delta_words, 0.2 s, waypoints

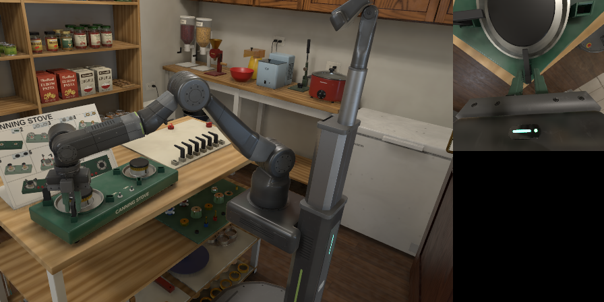R -423 621 880, 0 100 0, 98 0 22, 19. Base. Camera 732, 3 42 91, 100 -7 0

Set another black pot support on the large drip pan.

R up 4 B500500500
